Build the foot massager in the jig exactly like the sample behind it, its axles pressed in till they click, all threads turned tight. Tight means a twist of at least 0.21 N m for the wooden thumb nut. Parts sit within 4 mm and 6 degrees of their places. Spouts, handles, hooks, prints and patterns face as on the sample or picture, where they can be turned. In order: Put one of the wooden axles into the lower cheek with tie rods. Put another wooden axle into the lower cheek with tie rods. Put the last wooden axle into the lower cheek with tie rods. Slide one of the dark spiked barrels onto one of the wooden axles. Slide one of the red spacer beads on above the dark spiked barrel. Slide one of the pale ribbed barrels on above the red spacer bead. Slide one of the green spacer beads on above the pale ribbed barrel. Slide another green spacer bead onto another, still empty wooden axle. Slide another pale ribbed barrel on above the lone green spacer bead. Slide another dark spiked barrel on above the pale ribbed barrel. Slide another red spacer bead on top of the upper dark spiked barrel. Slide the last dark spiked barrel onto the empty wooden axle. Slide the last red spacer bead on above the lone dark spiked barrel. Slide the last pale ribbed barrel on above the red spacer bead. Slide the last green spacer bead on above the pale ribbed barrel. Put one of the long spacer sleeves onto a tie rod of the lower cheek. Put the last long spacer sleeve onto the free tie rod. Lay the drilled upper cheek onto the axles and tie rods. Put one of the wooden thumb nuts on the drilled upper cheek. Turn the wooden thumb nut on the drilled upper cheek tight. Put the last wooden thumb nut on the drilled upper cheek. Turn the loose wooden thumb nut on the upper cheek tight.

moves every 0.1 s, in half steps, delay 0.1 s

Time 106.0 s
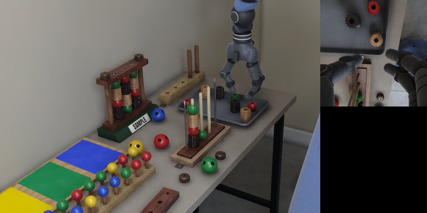C527 R552682616500600500581500442041t500468677i515531678m485531679e649557645

R513546509
R507534504e504534515
R502520499e506534515
R501508498
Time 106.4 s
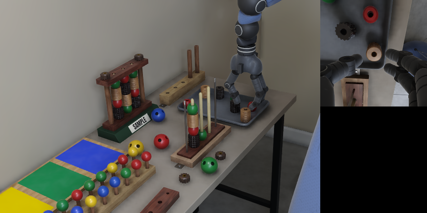C527 R555693619500600500581500442041t500468677i515531678m485531679e651565648

hold
hold
hold
R498510499500502500500
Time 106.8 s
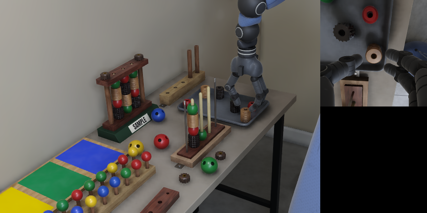C527 R555694619500600500581500442041t500468677i515531678m485531679e651567649

R498520501
R500524500
R499522498
R499518498
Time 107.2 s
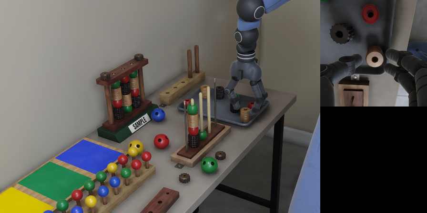C527 R555698619500600500581500441041t500468677i515531678m485531679e650569650

R499510498
R501502498
hold
hold
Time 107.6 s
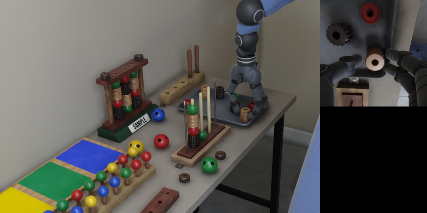C527 R555701619500600500581500441041t500468677i515531678m485531679e649571651

hold
Rt500505500i500495500m500494500
hold
Rt500505500i500495500m500494499
Rt500505500i500495500m500494499
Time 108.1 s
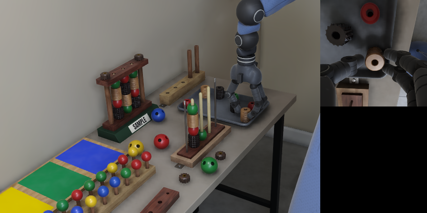C527 R555701619500600500581500441032t500472677i515527678m485527679e649571651

Rt500505500i500495500m500494500
R499498498t500501500i500499500m500499500
Rt500504498i500498499m500498499
Rt500508497i500495498m500496498
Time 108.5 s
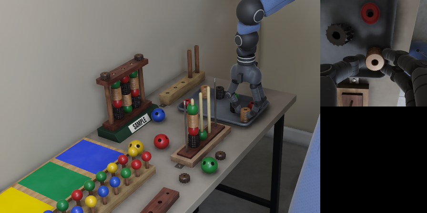C527 R555701619500600500581500441028t500474677i515525678m485524678e649571651

Rt500510496i500492497m500493497
Rt500509497m500493498
R499490496t500509497
R499476496
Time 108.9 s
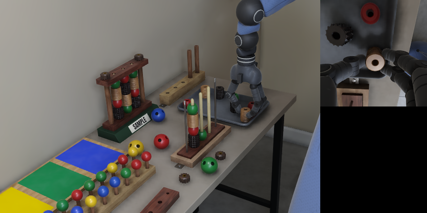C527 R555701619500600500581500441025t500476676i515524678m485523678e649571651

R499458496
R499440496e519470487
R493422489e514460482
R483410482e503454479
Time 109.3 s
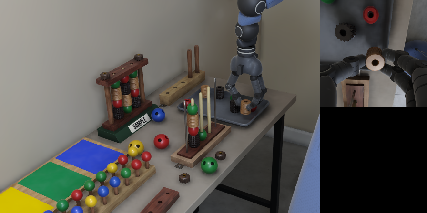C527 R555693619500600500581500441025t500476676i515524678m485523678e651567649

R471406475e490450478
R462408466e477450477
R459410463e473448476
R459410463e473450474
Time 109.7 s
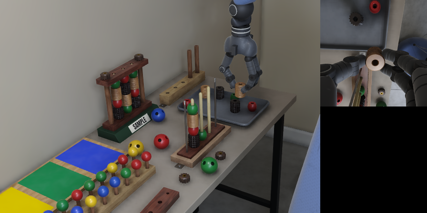C527 R548671613500600500581500441025t500476676i515524678m485523678e649555644

R459410461e472450472
R458412457e470452471
R451420455e461454471
R443434449e447458471
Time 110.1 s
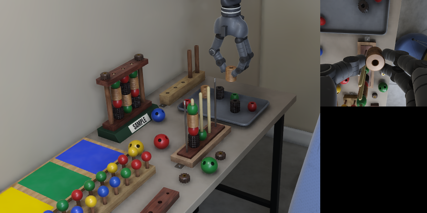C527 R539652605500600500581500441025t500476676i515524678m485523678e642543637

R435456443e436466476
R432482437e425480481
R435500443e424492487
R443508449e431498489
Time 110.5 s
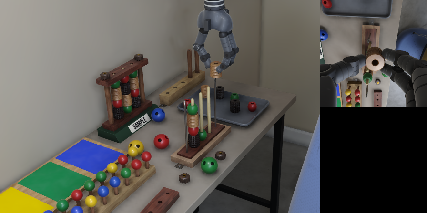C527 R525645593501600500581500441025t500476676i515524678m485523678e627534631

R454510458
R464510464
R474508474
R483508484
